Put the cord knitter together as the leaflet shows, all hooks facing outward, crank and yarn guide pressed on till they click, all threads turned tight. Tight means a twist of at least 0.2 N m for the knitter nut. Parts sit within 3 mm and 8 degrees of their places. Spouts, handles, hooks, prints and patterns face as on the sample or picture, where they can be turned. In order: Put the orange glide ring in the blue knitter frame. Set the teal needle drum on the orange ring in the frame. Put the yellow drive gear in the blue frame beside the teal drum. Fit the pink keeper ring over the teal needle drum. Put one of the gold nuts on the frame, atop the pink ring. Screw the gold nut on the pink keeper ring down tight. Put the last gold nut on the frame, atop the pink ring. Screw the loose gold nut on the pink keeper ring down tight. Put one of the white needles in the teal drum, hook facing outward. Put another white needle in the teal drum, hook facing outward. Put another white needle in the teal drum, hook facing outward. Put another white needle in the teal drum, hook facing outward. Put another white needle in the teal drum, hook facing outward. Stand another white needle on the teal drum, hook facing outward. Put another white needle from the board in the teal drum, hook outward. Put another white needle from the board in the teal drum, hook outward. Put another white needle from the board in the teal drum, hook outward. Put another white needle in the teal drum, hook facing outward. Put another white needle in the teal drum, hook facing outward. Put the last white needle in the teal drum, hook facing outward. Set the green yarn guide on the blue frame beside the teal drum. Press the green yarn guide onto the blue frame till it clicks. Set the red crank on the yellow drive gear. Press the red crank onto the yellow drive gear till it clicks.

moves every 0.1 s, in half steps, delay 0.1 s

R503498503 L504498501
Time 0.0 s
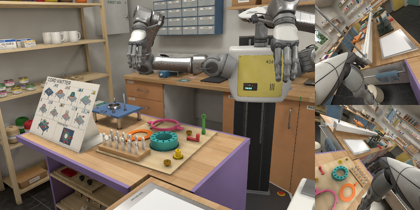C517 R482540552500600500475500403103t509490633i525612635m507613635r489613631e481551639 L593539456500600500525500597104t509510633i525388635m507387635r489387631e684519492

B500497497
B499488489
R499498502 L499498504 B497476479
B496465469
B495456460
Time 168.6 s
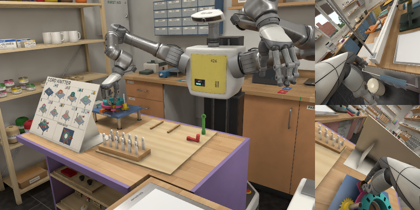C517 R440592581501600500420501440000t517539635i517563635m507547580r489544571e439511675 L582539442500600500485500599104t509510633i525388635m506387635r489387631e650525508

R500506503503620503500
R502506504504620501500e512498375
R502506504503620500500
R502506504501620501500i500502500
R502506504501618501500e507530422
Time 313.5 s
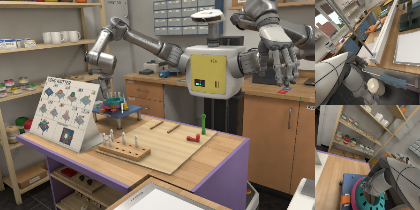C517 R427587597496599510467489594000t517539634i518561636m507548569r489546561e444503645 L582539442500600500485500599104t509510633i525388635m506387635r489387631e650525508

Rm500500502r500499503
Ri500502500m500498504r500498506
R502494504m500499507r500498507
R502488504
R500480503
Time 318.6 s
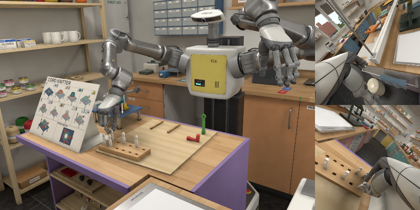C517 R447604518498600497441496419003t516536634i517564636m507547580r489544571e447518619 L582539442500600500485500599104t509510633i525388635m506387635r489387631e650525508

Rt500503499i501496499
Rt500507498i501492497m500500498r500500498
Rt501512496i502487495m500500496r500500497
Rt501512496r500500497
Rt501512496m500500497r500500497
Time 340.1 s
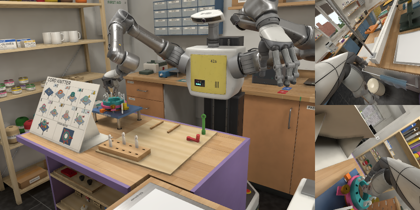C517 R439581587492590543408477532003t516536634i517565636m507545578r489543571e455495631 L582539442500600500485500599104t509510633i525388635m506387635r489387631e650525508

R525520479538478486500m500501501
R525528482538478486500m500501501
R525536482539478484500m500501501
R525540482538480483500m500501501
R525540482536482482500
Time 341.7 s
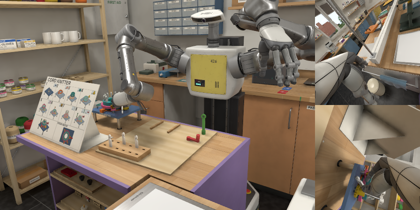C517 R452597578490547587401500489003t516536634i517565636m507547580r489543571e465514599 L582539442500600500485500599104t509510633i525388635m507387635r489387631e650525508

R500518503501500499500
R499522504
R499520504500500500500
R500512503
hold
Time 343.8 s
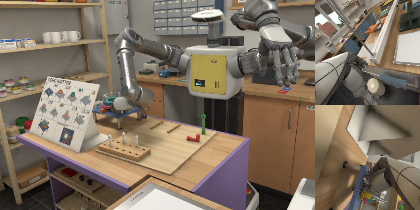C517 R452603578490547588401500489000t517540634i518560636m507546580r489543571e465518597 L582539442500600500485500599104t509510633i525388635m507387635r489387631e650525508

Rt501511496i502490496r500500497
Rt501509497m500500497r500500497
Rt500508497i501492497m500500497r500500497
R500498503t501509497i501491497m500500497r500501497
Rt501511496i501489496m500500497r500501497
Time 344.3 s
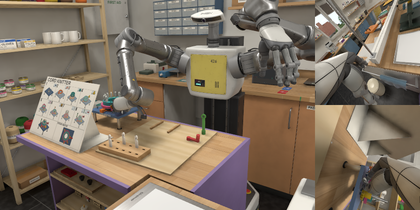C517 R452603578490547588401500489000t517541634i518558635m507547574r489543566e465518597 L582539442500600500485500599104t509510633i525388635m507387635r489387631e650525508

Rt501512496m500500497r500501497
R500498503t501511496m500500497r500501497
Rt501511497m500500497
Rt501511497m500501498r500501499
R500496503t501510497m500501498r500502499
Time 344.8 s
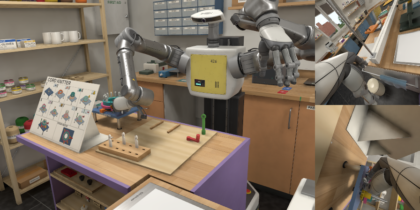C517 R452603578490547588401500489000t517541634i518558635m507547570r489545561e465518597 L582539442500600500485500599104t509510633i525388635m506387635r489387631e650525508

R500494503t501510497i502491497m500501498
R500488503t500508497i501493497m500501499
R500478503t500506498i501494498
R500474503t500505498i500495498m500500501r500499501
R500472503t500507498i501493498
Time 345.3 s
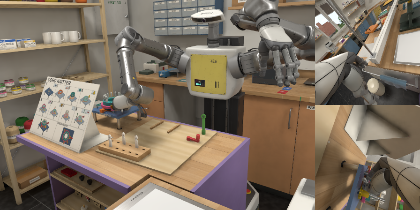C517 R452600578490547588401500489000t517541634i518559635m507549568r489547560e465516598 L582539442500600500485500599104t509510633i525388635m506387635r489387631e650525508

R500478503t501509497i502491497
R500484503t501510497i502490497
R500490503t501510497m500500499r500501499
Rt501509497i501491497
Rt501507498i501493497
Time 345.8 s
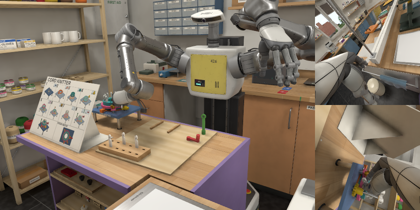C517 R452595578490547588401500489000t517541634i518559635m507548568r489546561e465512599 L582539442500600500485500599104t509510633i525388635m506387635r489387631e650525508

Rt500505498i500495498
Rt500504499i500496499m500500502r500499502
R500498500499500499500t500506498i500495498
R501498493496498496500t501508498i502492497
R502496483488496492500t501507498i501493498
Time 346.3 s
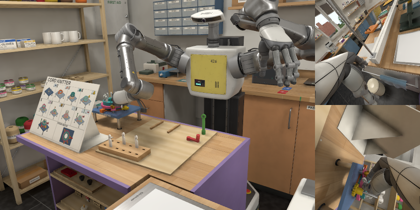C517 R452595578490547588401500489000t517541634i518559635m507548569r489546562e465512599 L582539442500600500485500599104t509510633i525388635m507387635r489387631e650525508

R503494473482494487500t501508498i501492498m500500499r500500499
R506494473478490482500t501508497i501492497e494482519
R509498481474488481500t501507498i501493497
R511498491469486480500t501505498i501496498
R513498495467484477500t500504499m500499502r500500501
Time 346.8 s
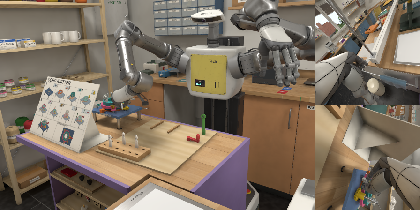C517 R454595571491562578402511481000t517541634i518558635m507548569r489546561e463508604 L582539442500600500485500599104t509510633i525388635m506387635r489387631e650525508

R514500499464480477500t501507498i501493498
R513502501464480477500t501511497i502489497m500500501
R513500501464478480500t501512496i502488496m500501498r500500499
R514500499465478482500t501511497i502489496
R514502499464476483500t501508498i501492497
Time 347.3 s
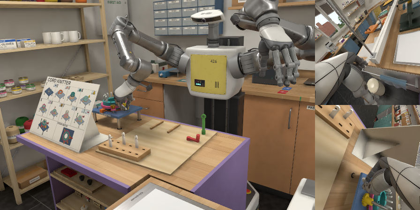C517 R457596569494585553411519458000t517541634i518558636m507548570r489546562e453503622 L582539442500600500485500599104t509510633i525388635m507387635r489387631e650525508

R513504501463476485500t500506498i500495498
R513504501464476486500t501504499i500496499m500499501r500500501
R511504502463474487500t500503499i500497499m500499503r500499503
R513506501464474489500t500502499i500497499m500499504r500499504
R511506502467476491500i500498499m500500504r500499504
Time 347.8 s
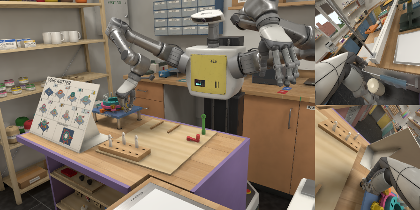C517 R461598566497598521427512433000t517541634i517559636m507548570r489546562e444505642 L582539442500600500485500599104t509510633i525388635m507387635r489387631e650525508

R510510501473482494500m500500504r500499503e485514540
R506518503483488498500m500500503r500499502
R503524503493494499500t501505498i501494498
R500524503t501508498i501491497m500500498r500501498
R497520503499500499500t501509498i502490497m500500497r500500497
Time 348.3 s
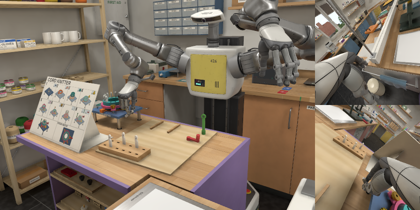C517 R463602566500600501438501421000t517540634i517559635m507547575r489544567e441508651 L582538442500600500485500599104t509510633i525388635m506387635r489387631e650525508

R495510506t501512497i502489496m500500497r500501497
R493502510t501511496i502490496m500500497r500501497
R489498512t501508497i501493497m500500497r500501497
R489496512t501505498i501495498m500501497r500501498
R492492509t500504499i500495499m500500499r500501500
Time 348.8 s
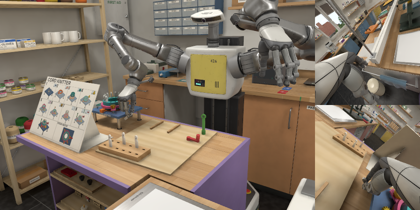C517 R462605567501600500438500421000t517541634i518559635m507548571r489545562e439510653 L582538442500600500485500599104t509510633i525388635m506387635r489387631e650525508

R495488506t501507498i501492497r500500501
R495486506t501509498i501490497
R496488507t501507498i501493498m500501499r500500499
R495488506t501506498i501495498r500500499
R493488507t501504498i501496498m500500501r500500501
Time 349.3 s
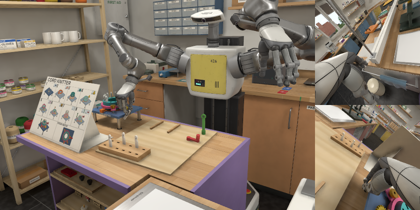C517 R460603568501600500438501421000t517541634i518559636m507548569r489546562e439510656 L582539442500600500485500599104t509510633i525388635m507387635r489387631e650525508

R493490507t500503499i500497499m500499503r500499502
R492492509t500504499m500499504r500499503
R492492509t501508498i501492498
R492492509t501510497i502490496m500500499r500500499
R492492509t501507498i502492497m500500497r500501498
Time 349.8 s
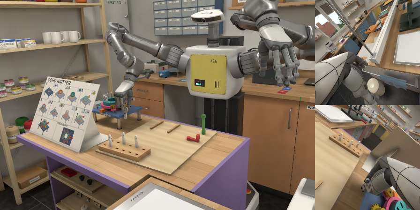C517 R458600570501600500438501421000t517541634i517559636m507548573r489545564e439509660 L582539442500600500485500599104t509510633i525388635m507387635r489387631e650525508

R491494510t501505498i501495498
R491494510t500504499i500496499m500500499
R493496510m500500501r500500501
R495496509t501507498i501493498
Rt501506498i501494498
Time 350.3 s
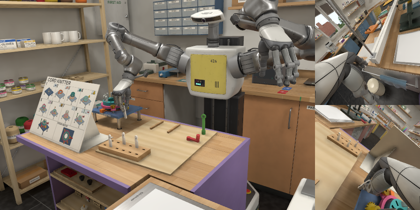C517 R456599572501600500438500421000t517541634i517559636m507548570r489546563e439510664 L582538442500600500485500599104t509510633i525388635m506387635r489387631e650525508

R503498500t501504499i501496499
R506496497t500503499i500497499m500500501r500499501
R507490495m500500502r500499502
R507478498t500502500i500498499m500500503r500499503
R504468501m500500503
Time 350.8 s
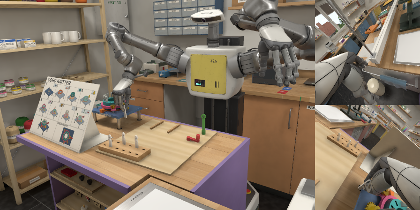C517 R456598571501600500438501422000t517540634i517559636m507548572r489545564e439509664 L582539442500600500485500599104t509510633i525388635m507387635r489387631e650525508

R501466501m500500503r500499502e509486505
R501474501t500502499r500499502
R501484501m500500502
Ri500499500r500500502
Rt500503499i500497499
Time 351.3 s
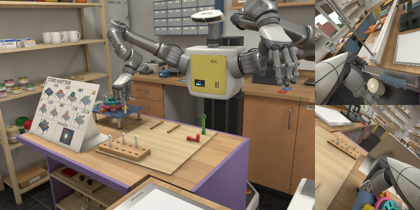C517 R456591571500600500438500421000t517540634i517560636m507547576r489543568e441506666 L582538442500600500485500599104t509510633i525388635m507387635r489387631e649525508

Rt501506498i501494498m500500499r500501499
Rm500500497r500500497
R503496503t501506498i501494498r500500497
R501488501t501508498i502492497m500500497r500500497
R500476503t501509498i502491497m500500497r500501497
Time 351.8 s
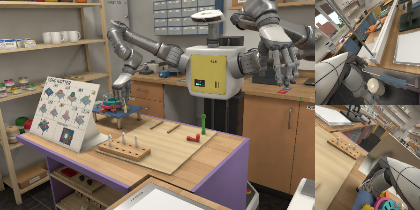C517 R456591571501600500438501421000t517541634i518559635m507548574r489544566e441506666 L582538442500600500485500599104t509510633i525388635m507387635r489387631e649525508

R500464503t501510497i502490497m500500497r500501497
R500456503500504500500t501509497i501491497m500500497r500501497
R499454504500512500500t500506498i500493498m500500497
R496462507500526500500t500504499i500495498r500501499
R495474509500544500500t500503499i500496499m500500501r500500501e513474471
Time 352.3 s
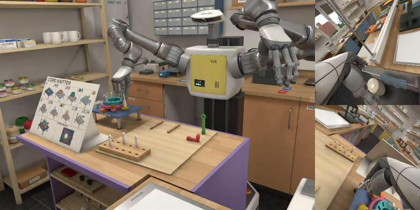C517 R456582571501600500435500424000t517541634i518559636m507548570r489545562e442504669 L582538442500600500485500599104t509510633i525388635m507387635r489387631e649525508

R493484513501562499500i500497499m500500503r500500502e516468450
R491492516503578500500t500502499i500498499m500500504r500499503e519470433
R488498519503588500500m499500504r500499504e520476423
R488500519504592501500m499500504e519482420
R488500519504592501500t501505499i501495499e518488421
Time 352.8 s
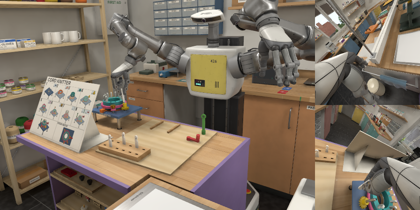C517 R454578575502600500403502474000t517540634i517559635m507548573r489545565e446497658 L582539442500600500485500599104t509510633i525388635m506387635r489387631e650525508

R488500519504592501500t501509497i501491497m500500499r500500499e515496427
R487500520506594500500t501511497i502489496m500500497r500501497e512504434
R487500520506592500500t501509498i502491497e506512443
R487502520506592500500t501507498i501494498m500500497r500501497e502516453
R487502520506592500500t501505498i501495498m500500497
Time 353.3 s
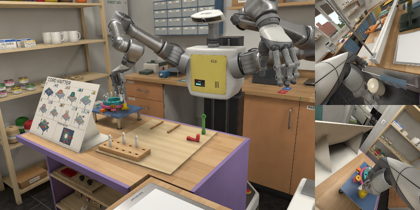C517 R450578579503600501418502557000t517541634i518558635m507548573r489545564e450496642 L582539442500600500485500599104t509510633i525388635m506387635r489387631e650525508

R485500519504592501500t500504499i500496499m500500498
R487500520504592501500t500503499i500497499m500500501r500499502
R487500520506592500500i500496499m500500502e487526491
R487500520506590500500i500497499m500500503r500499503e484526499
R487500520506590500500t500502499m500500503e482526511
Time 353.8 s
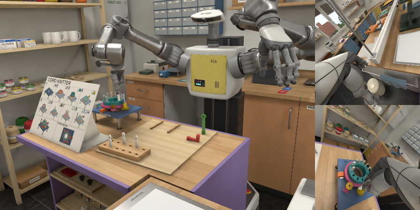C517 R447578584504600502490498599000t517540634i517559636m507548572r489545564e447502637 L582539442500600500485500599104t509510633i525388635m507387635r489387631e650525508

R487500520506590500500i500498499r500500502e480524522
R487500520504590501500t500502500m500499502r500500502e479522532
R487500520504590501500t501504499i501497499e480520542
R488500519504582501500t501508498i501493498m500500499r500500499e481520547
R489502517503570500500m500500497r500500497e476528549
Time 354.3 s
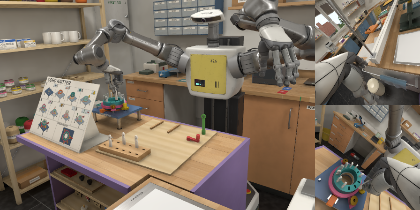C517 R443578589506600503569494573000t517540634i518559635m507547576r489544567e442507645 L582539442500600500485500599104t509510633i525388635m507387635r489387631e650525508

R493506513503552500500m500500497e482526540
R496508510501532499500t501505498i501495498m500500497r500501498
R500506506500518500500t500503499i500496499m500501499
Ri500497499m500500501r500500501
R503500503500502500500t501504499i501496499
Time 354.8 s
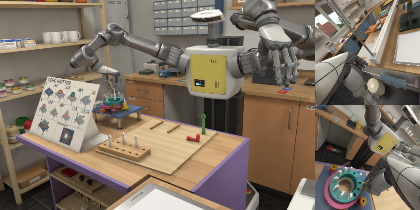C517 R442580591507600503593492537000t517540634i517559636m507547572r489545564e439511655 L582538442500600500485500599104t509510633i525388635m506387635r489387631e650525508

Ri501496499
R500498503t500503499i500497499m500500501r500500501
Ri500498499m500500502r500499502
Rt500502500m500500502
Rm500500502r500500502
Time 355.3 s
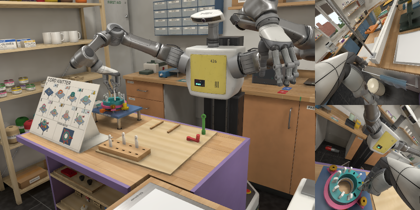C517 R442580591507600503593492536000t517540634i517559636m507547574r489544566e439512655 L582538442500600500485500599104t509510633i525388635m506387635r489387631e650525508

Rt501505499i501495499r500500501
R503498500m500500499r500500499
Rt501504499i501496499
Rt500503499i500497499
hold
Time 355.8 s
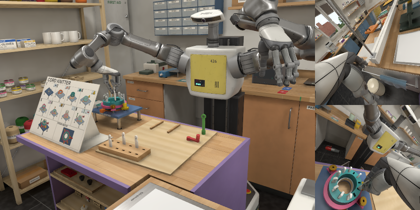C517 R442580591507600503593492536000t517540634i518559636m507547575r489544566e439511655 L582538442500600500485500599104t509510633i525388635m507387635r489387631e650525508

Rt500502499i500498499m500500501r500500501
Rm500500502r500500502
R502500504496504499500
R500500506494506497500m500500502
R500506506496504496500t501505499i501495499m500500501
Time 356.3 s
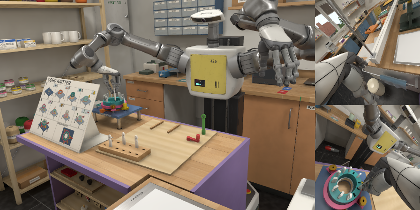C517 R442580591507600502593492535000t517540634i517559636m507547576r489544568e439512656 L582539442500600500485500599104t509510633i525388635m507387635r489387631e650525508

R502512504497502497500t501507498i501493498m500500498r500500498e493518499
R503514503m500500497r500500497e491520498
R501512501t501505499i501495498m500500497e493518496
Rt500503499i500496499r500501499
Ri500497499
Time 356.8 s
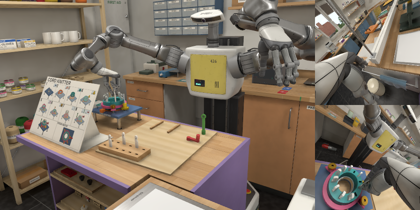C517 R442583591509600500594491534000t517541634i518559636m507547574r489544565e437515658 L582538442500600500485500599104t509510633i525388635m507387635r489387631e650525508

Rt500502499i500498499m500500501r500500501
Rm500500502r500499502
R502500504t500502500m500500502r500499502
R500508503t501505499i501495499
R501516501t501510497i502491497m500500498r500501499
